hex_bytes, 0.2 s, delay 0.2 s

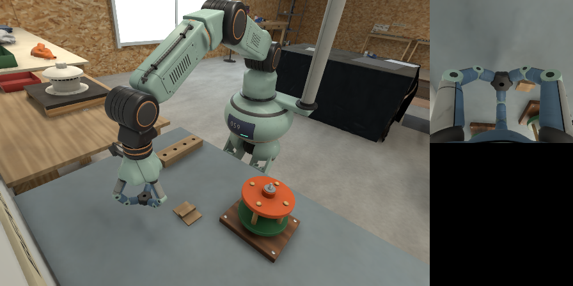R -139 439 386, 0 100 0, 89 0 46, 27, tips 0 -20 131, 19 10 131, -19 11 131. Base. Camera 1312, 5 55 84, 100 -9 0

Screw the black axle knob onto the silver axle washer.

71D9706707E98156A0EA880080080080180A80D8007FF80D800800800
